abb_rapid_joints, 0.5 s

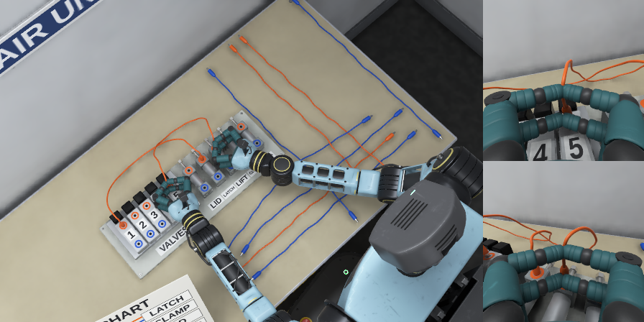R joints 15 1 -30 72 109 15 -8, 645 -37 93, 96 23 -14, 23 -97 -3, 0, tips 19 -5 108, 19 6 108, -19 4 104, -19 -6 106. L joints 15 6 -18 72 5 -4 87, 673 134 92, 96 -24 -16, -27 -95 -15, 0, tips 19 5 108, 19 -6 107, -19 -5 105, -19 4 105. Torso joints 811. Base. Camera 133 336 1703, 24 -22 -94, -77 -64 -4
T_ROB_R: MoveAbsJ [14.7,0.6,-29.5,72.0,109.0,14.6,-8.0], vmax, fine, tool0;
T_ROB_R: g_MoveTo 0.0;
T_ROB_R: Set_thumb [18.6,-4.6,108.2];
T_ROB_R: Set_index [18.6,5.6,108.5];
T_ROB_R: Set_middle [-18.6,3.8,104.0];
T_ROB_R: Set_ring [-18.6,-5.7,105.7];
T_ROB_L: MoveAbsJ [15.3,6.3,-17.7,72.1,4.9,-4.3,86.9], vmax, fine, tool0;
T_ROB_L: g_MoveTo 0.0;
T_ROB_L: Set_thumb [18.6,4.6,107.7];
T_ROB_L: Set_index [18.6,-5.6,107.5];
T_ROB_L: Set_middle [-18.6,-5.5,105.2];
T_ROB_L: Set_ring [-18.6,4.2,104.8];
Set_torso [811.4];
Set_base [0.0,0.0,0.0];

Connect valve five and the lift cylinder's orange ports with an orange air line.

T_ROB_R: MoveAbsJ [18.1,3.6,-34.3,72.2,128.4,19.1,-20.2], vmax, fine, tool0;
T_ROB_R: Set_thumb [18.6,8.2,96.9];
T_ROB_R: Set_index [18.6,-13.4,90.2];
T_ROB_R: Set_middle [-18.6,-7.6,94.4];
T_ROB_R: Set_ring [-18.6,7.5,93.3];
T_ROB_L: MoveAbsJ [16.3,5.5,-17.5,72.1,2.9,-9.4,85.2], vmax, fine, tool0;
T_ROB_L: Set_thumb [18.6,-6.7,96.9];
T_ROB_L: Set_index [18.6,12.2,91.3];
T_ROB_L: Set_middle [-18.6,6.6,94.5];
T_ROB_L: Set_ring [-18.6,-7.8,93.8];
Set_base [-0.2,0.0,0.0];
